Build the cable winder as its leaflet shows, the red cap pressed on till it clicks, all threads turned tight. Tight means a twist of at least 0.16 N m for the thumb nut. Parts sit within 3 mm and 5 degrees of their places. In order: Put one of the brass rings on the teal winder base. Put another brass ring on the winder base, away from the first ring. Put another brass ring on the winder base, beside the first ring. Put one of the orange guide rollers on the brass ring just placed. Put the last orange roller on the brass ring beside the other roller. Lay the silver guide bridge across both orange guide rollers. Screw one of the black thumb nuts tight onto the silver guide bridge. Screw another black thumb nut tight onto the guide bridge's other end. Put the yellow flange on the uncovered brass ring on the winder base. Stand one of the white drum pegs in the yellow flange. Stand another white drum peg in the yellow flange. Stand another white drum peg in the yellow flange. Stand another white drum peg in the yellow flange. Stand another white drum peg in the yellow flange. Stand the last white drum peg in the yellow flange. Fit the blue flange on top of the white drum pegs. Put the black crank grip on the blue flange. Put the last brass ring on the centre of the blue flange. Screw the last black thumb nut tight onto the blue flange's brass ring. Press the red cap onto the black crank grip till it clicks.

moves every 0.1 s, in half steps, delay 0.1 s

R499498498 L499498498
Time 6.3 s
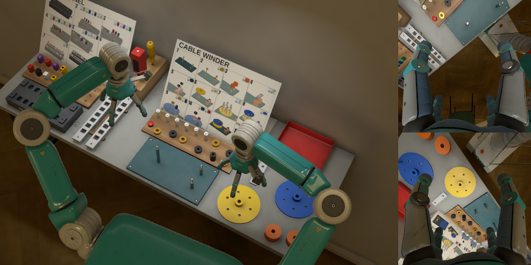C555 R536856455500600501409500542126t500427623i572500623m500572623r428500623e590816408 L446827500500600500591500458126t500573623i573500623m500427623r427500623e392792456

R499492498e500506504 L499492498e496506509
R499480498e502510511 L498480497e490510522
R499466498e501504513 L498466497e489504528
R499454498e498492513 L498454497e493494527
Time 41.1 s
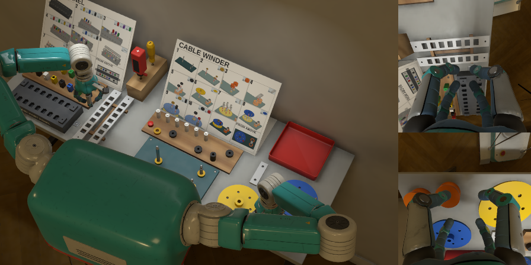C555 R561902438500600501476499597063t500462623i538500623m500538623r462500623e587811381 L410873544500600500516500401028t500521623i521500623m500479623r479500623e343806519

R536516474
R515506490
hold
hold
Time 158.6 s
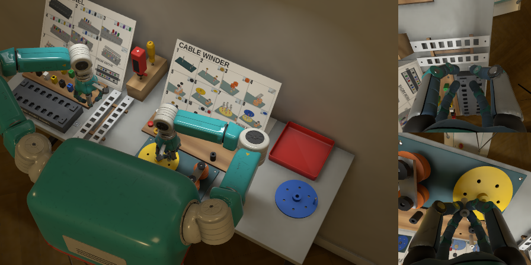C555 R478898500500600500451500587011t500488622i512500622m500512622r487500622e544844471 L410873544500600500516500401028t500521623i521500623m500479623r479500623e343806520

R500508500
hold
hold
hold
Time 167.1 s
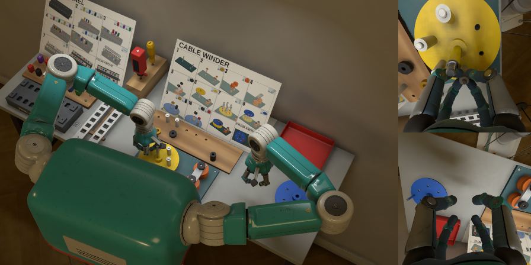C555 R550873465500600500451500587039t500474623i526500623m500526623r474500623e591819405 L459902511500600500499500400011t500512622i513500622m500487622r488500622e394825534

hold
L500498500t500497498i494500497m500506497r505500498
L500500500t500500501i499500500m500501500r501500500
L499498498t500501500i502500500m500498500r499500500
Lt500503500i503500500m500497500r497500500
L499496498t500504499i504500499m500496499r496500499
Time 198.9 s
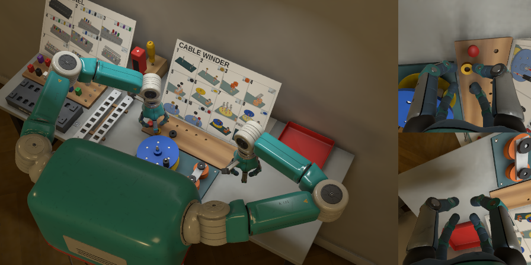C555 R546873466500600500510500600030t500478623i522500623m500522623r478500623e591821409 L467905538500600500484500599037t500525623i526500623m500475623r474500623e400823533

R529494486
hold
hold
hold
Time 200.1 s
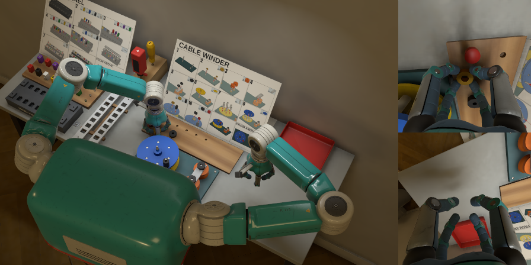C555 R550873465500600500510500600030t500478623i522500623m500522623r478500623e591819404 L467913539500600500484500599026t500520623i520500623m500481623r480500623e402828532

Lt500491496i487500494m500514494r514500494
Lr512500495
hold
hold
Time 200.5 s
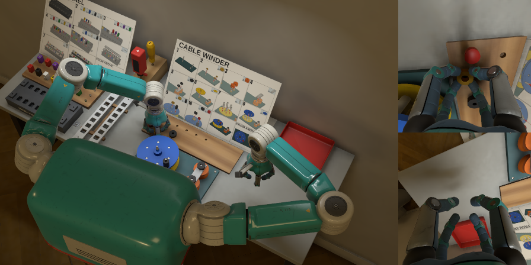C555 R550873465500600500510500600030t500478623i522500623m500522623r478500623e591819404 L467913539500600500484500599022t500518622i517500622m500483622r482500622e402828532

L499476498
L501454497
L500434488500494500500e496454502
L500428475500488500500
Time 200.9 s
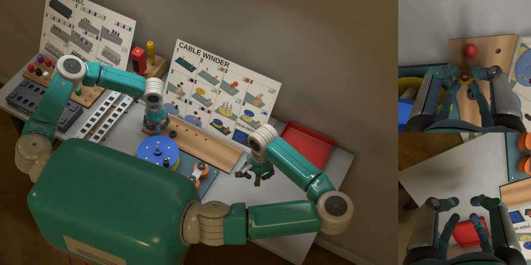C555 R550873465500600500510500600030t500478623i522500623m500522623r478500623e591819404 L467905538500600500482500598022t500518622i517500622m500483622r482500622e400823533

L503430452500482500500
L504438429500476500500
L506442415500472500500
L506448412500472500500
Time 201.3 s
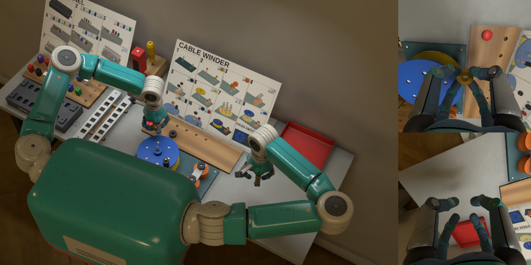C555 R550873465500600500510500600030t500478623i522500623m500522623r478500623e591819404 L467891524500600501466500594022t500518622i517500622m500483622r482500622e400812532

L506454415498476501500
L505462422498480501500
L504482436500486500500
L501502456500492500500
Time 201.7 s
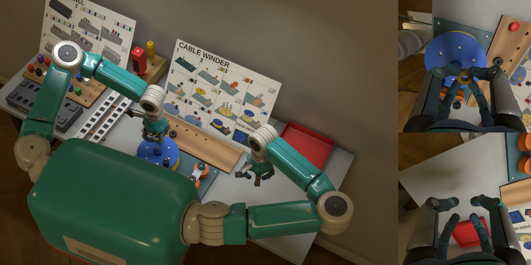C555 R550873465500600500510500600030t500478623i522500623m500522623r478500623e591819404 L468884508500600501452500588022t500518622i517500622m500483622r482500622e404806530

L500506479
hold
hold
hold
L499498498
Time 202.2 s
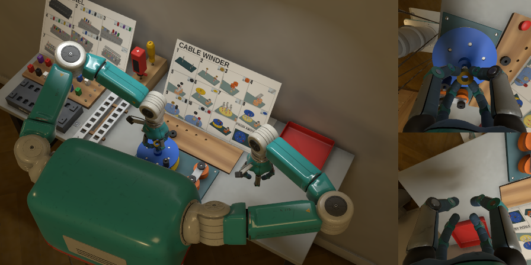C555 R550873465500600500510500600030t500478623i522500623m500522623r478500623e591819404 L468885505500600500451500587022t500518622i517500622m500483622r482500622e405807530

L499502498
L499506498
L497508499
L499508498
L499506498
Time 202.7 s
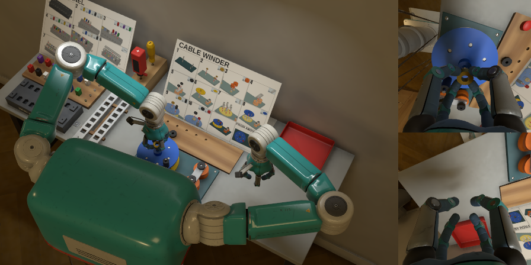C555 R550873465500600500510500600030t500478623i522500623m500522623r478500623e591819404 L468887505500600500451500587022t500518622i517500622m500483622r482500622e406808530

L499508498
L499508498i490501496r511501495
L499508498
L499508498
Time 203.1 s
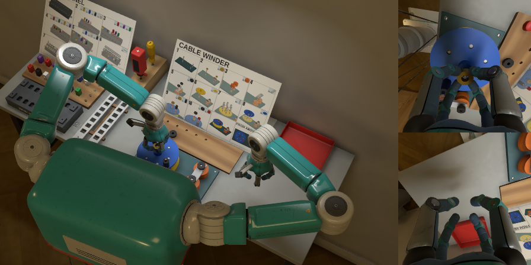C555 R550873465500600500510500600030t500478623i522500623m500522623r478500623e591819404 L468890505500600500451500587022t500518622i517500622m500483622r482500622e406809530

L499508498
L499506498
L499506498t500494498i492501497m500509496r508501497
L499506498t500498499i497500499m500503499r503500499
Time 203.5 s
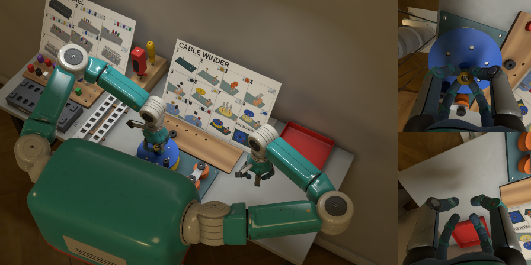C555 R550873465500600500510500600030t500478623i522500623m500522623r478500623e591819404 L468892505500600500451500587022t500518622i517500622m500483622r482500622e406811530

L499506498t500501500i501500500m500499500r499500500
L500504500t500502500i502500500m500498500r498500500
Lt500503500i503500500m500497500r497500500
Lt500504500i504500500m500496500r496500500
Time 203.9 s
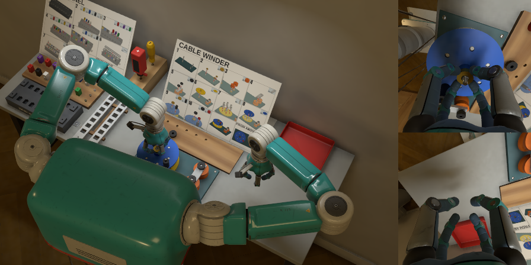C555 R550873465500600500510500600030t500478623i522500623m500522623r478500623e591819404 L468893505500600500451500587025t500520623i519500623m500481623r480500623e407812530

Lt500502500m500497500r497500500
Lt500502500i504500500m500496500r497500500
L499484498t500502500m500496500r498500500
L499464498r498500500
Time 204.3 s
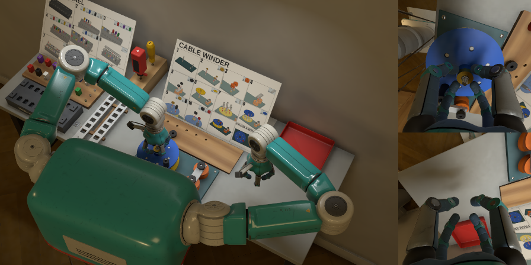C555 R550873465500600500510500600030t500478623i522500623m500522623r478500623e591819404 L468893505500600500451500587032t500523623i523500623m500478623r477500623e406811530

L501452502t500503500i503500500m500497500r497500500
L505450509
L514468529m500498500
L523498554i501500501
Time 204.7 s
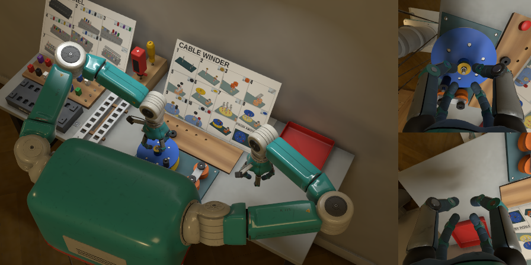C555 R550873465500600500510500600030t500478623i522500623m500522623r478500623e591819404 L469884507500600500451500587038t500526623i526500623m500475623r474500623e405806530

L530522570
L534538579
L534546579
L533552576
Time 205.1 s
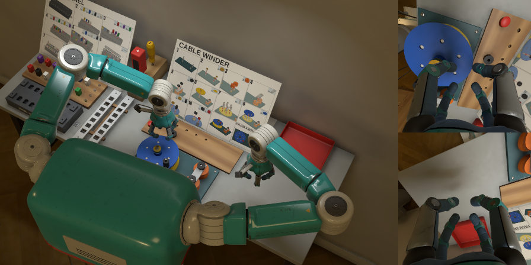C555 R550873465500600500510500600030t500478623i522500623m500522623r478500623e591819404 L476890523500600500451500587040t500526623i526500623m500474623r474500623e409815530

L524552560
L514550538
L508538518
L503516505
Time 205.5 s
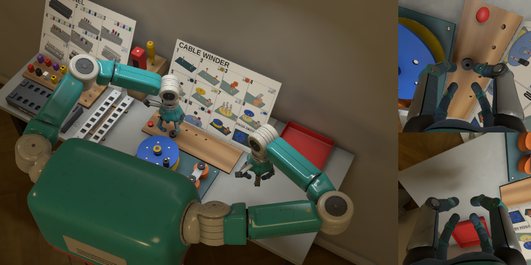C555 R550873465500600500510500600030t500478623i522500623m500522623r478500623e591819404 L481901534500600500451500587040t500526623i526500623m500474623r474500623e413824529

hold
hold
L499516498
L498536496t500497501i495500500m500503501r503500501
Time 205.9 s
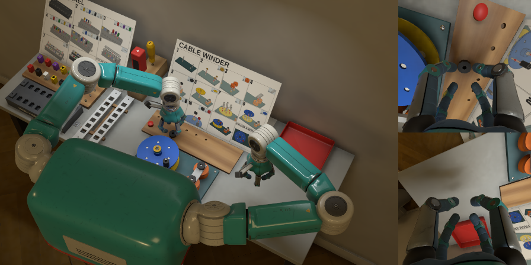C555 R550873465500600500510500600030t500478623i522500623m500522623r478500623e591819404 L481903534500600500451500587040t500526623i526500623m500474623r474500623e414825529

L498542496t500491501i494500500m500504501r504500501
L499534498t500496500m500505500
L499520498t500494500i494500500m500506500r506500500
L499506498t500498499i497500499m500503499r503500499
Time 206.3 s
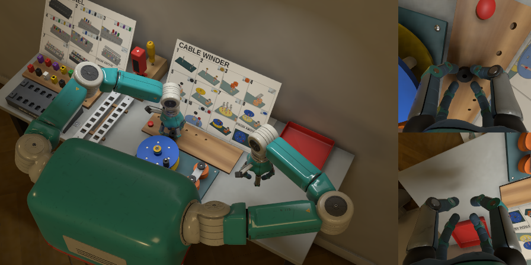C555 R550873465500600500510500600030t500478623i522500623m500522623r478500623e591819404 L481911534500600500451500587030t500521623i521500624m500477624r477500624e415830528

Lt500494498i493500497m500507497r507500497
Lt500491496i488500494m500512494r512500494
L499492498t500489494i485500492m500516492r516500492
L500470500t500489495i485500493
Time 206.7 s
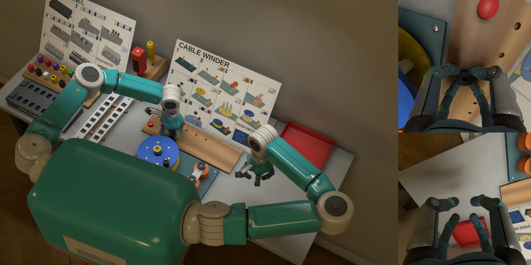C555 R550873465500600500510500600030t500478623i522500623m500522623r478500623e591819404 L481912534500600500451500587025t500518623i518500622m500480622r480500622e415830528

L498444496
L491426480r514500494e488444507
L484418459
L473424435
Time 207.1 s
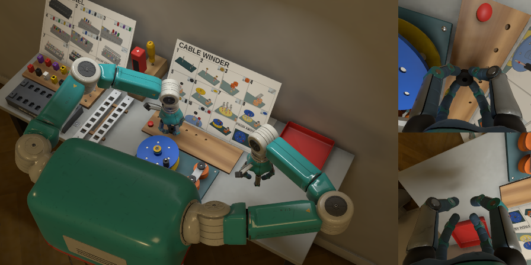C555 R550873465500600500510500600030t500478623i522500623m500522623r478500623e591819404 L480899531500600500451500587024t500518622i518500622m500480622r481500622e411818530

L465434419
L460440410
L461448412
L470472430
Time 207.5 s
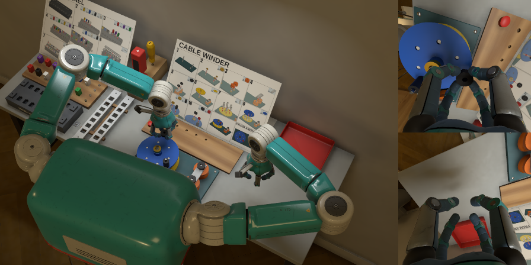C555 R550873465500600500510500600030t500478623i522500623m500522623r478500623e591819404 L472886514501600501451500587024t500518622i518500622m500480622r481500622e405807530

L480494452
L488502475
L495500491498500501500
hold
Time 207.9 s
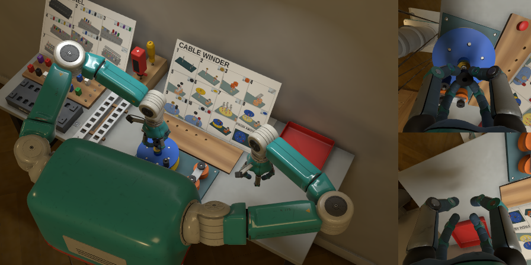C555 R550873465500600500510500600030t500478623i522500623m500522623r478500623e591819404 L468885505500600501451500587024t500518622i518500622m500480622r481500622e405806530

hold
L499502498
L499506498
L499508498
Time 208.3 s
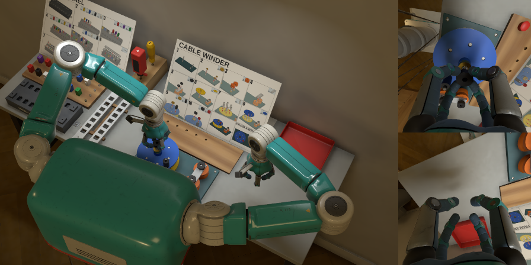C555 R550873465500600500510500600030t500478623i522500623m500522623r478500623e591819404 L468885505500600500451500587024t500518622i518500622m500480622r481500622e405806530

L499506498
L499504498
L499504498
L500506500
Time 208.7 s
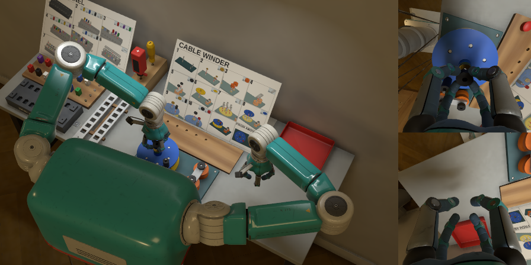C555 R550873465500600500510500600030t500478623i522500623m500522623r478500623e591819404 L468887505500600500451500587024t500518622i518500622m500480622r481500622e405807530

L500506500
L499504498
hold
hold
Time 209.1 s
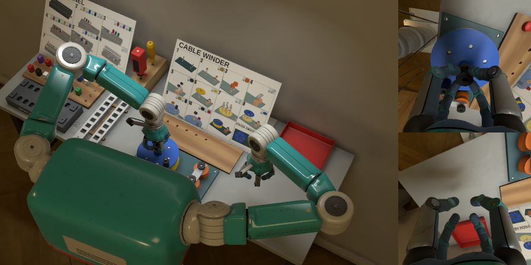C555 R550873465500600500510500600030t500478623i522500623m500522623r478500623e591819404 L468888505500600500451500587024t500518622i518500622m500480622r481500622e406808530

L499498498500546500500
L499498498500594500500
L499498498500610500500
L499498498500612500500
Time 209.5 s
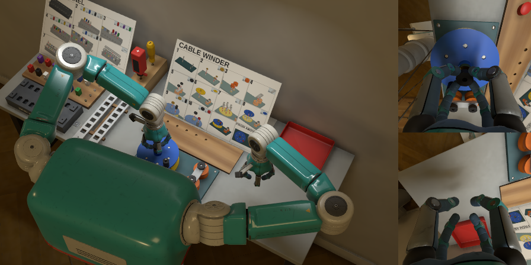C555 R550873465500600500510500600030t500478623i522500623m500522623r478500623e591819404 L468888505500600500493500600024t500518622i518500622m500480622r480500622e405810530

L499498498499612498500e498504501
L498498496499612498500
L498498496500612500500
L498498496500612500500t500489495i487499494m500514495
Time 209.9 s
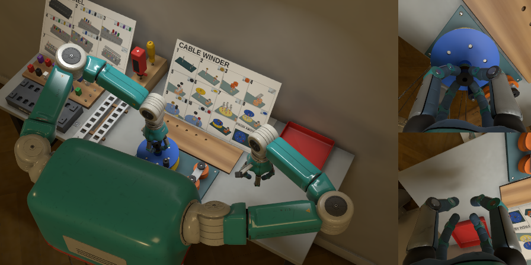C555 R550873465500600500510500600030t500478623i522500623m500522623r478500623e591819404 L468888505500600500570500572024t500518622i518500622m500481622r480500622e405811531

L496498497499612498500
L496498497499614498500
L496498497500612500500e498502501
L496500497500612500500
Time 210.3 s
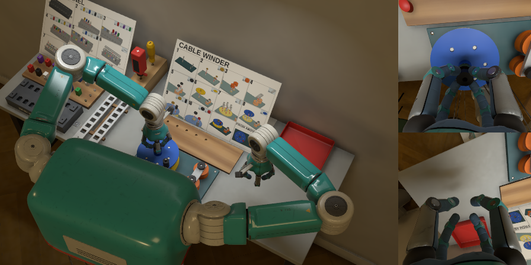C555 R550873465500600500510500600030t500478623i522500623m500522623r478500623e591819404 L468888505500600500600500495024t500518623i518500622m500481623r480500622e404812531

L496500497500612500500
L495498498500610500500
L495498498500612500500
L495498498500612500500e500502500
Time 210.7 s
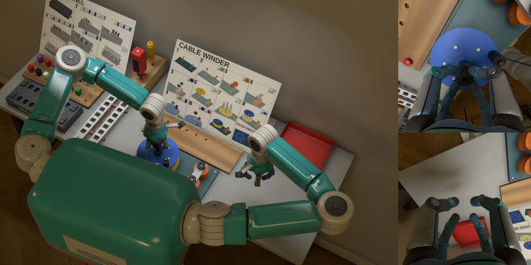C555 R550873465500600500510500600030t500478623i522500623m500522623r478500623e591819404 L468888505500600500563500423024t500518623i518500622m500481623r481500622e404814531

L495498498500612500500
L495498498500610500500t500489494m500513493r512500494
L496498500500612500500
L496498500500612500500
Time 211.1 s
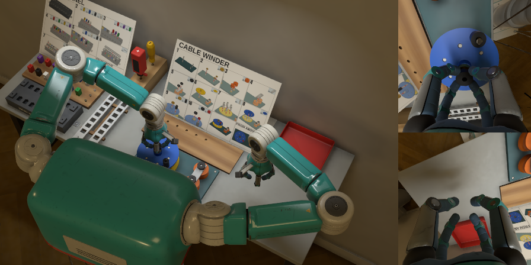C555 R550873465500600500510500600030t500478623i522500623m500522623r478500623e591819404 L468888505500600500485500401024t500518622i518500623m500481623r481500622e404814531

L496498500500614500500e500502500
L496498500500612500500
L496498500500610500500
L496498500500612500500t500492496i489500495m500511495r510500496
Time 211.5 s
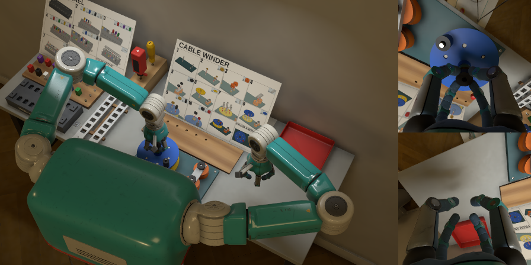C555 R550873465500600500510500600030t500478623i522500623m500522623r478500623e591819404 L468889505500600500416500446024t500517622i518500623m500480622r481500622e404815532

L498498501500612500500t500497499i496500499m500504499r503500499
L498498501500604500500t500501500i501500500m500499500r499500500e500498500
L497498499500564500500t500502500i502500500m500498500r498500500
L497498499500524500500t500503500i503500500m500497500r497500500
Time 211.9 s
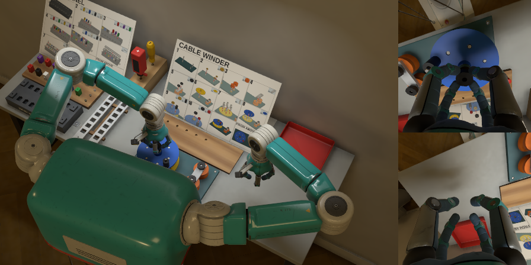C555 R550873465500600500510500600030t500478623i522500623m500522623r478500623e591819404 L468889505500600500402500520027t500519622i520500623m500479623r479500623e404815532

Lt500504500i504500500m500497500r497500500
Lm500497500r497500500
Lr499500500
L500498500500472500500t500502500i502500500m500499500r499500500
